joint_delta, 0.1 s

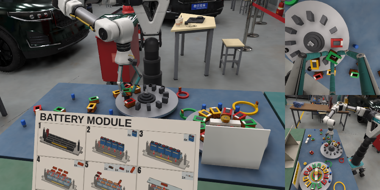R joints 98 36 -112 87 -83 73 -47, 553 -130 81, -1 0 -100, 10 -100 0, 35, tips 0 -23 198, 21 13 199, -21 12 199. Torso joints 380. Base. Camera 1459 -25 573, -87 -3 -49, -1 100 -4

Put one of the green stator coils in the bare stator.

R498491493503485497506485t500503499i490497497m511498497 B500500500
